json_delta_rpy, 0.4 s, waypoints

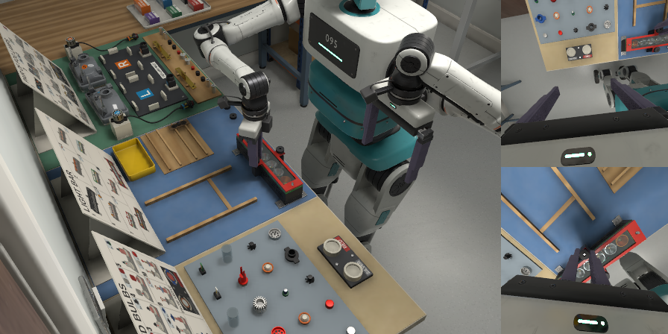R 370 -15 905, 0 -1 -100, -76 -65 0, 24. L 241 339 1142, 0 0 -100, 0 -100 0, 128. Base. Camera 876 857 1908, -34 -61 -72, -86 51 -2

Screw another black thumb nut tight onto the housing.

{"right": {"position": {"x": 0.1, "y": 0.1, "z": 0.2}, "rotation": {"roll": 0.0, "pitch": 0.0, "yaw": -10.7}, "grip": 0.11}, "left": {"position": {"x": -0.1, "y": -0.1, "z": 0.0}}, "base": {"forward": 0.0, "left": 0.1, "turn_left": 0.0}}
